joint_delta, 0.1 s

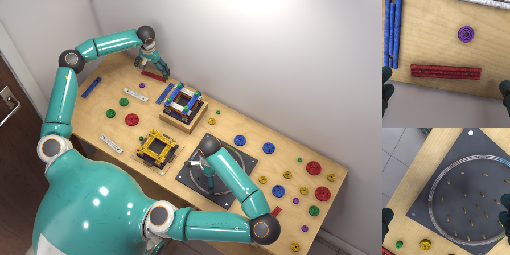R joints 131 99 -74 139 118 -92 30, 338 -249 121, 0 0 -100, 77 64 0, 126, tips 0 -74 145, 12 73 146, -12 73 146. L joints 134 58 -103 68 -68 82 134, 645 228 65, 3 2 -100, -18 98 1, 126, tips 0 73 145, 12 -72 146, -12 -72 147. Torso joints 344. Base. Camera -192 -554 1612, 39 27 -88, 54 -84 -2

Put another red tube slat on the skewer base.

Rt500499500i500500500m500500500 L492498501494499493492500t500500500i500500500m500500500 B500500500
